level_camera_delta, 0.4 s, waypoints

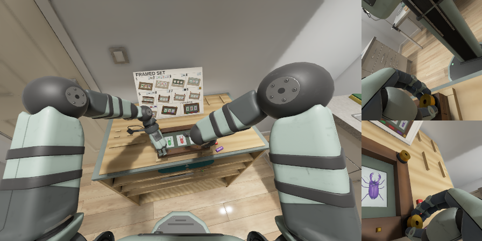R 136 535 333, 0 100 -1, 59 1 81, 16, tips 13 25 104, 21 52 105, 5 54 105, -9 35 47. L -104 536 289, 0 100 -1, -64 1 76, 16, tips 13 -26 104, 20 -54 105, 5 -55 105, -8 -36 47. Base. Head 0 47. Camera 1450, 0 73 68, 100 0 0

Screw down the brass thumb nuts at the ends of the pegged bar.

R500500499500564500485t502518493i497490497m500490496r500500500 L500500502499566501485t499485495i499510497m500510496r500500500 B500500500
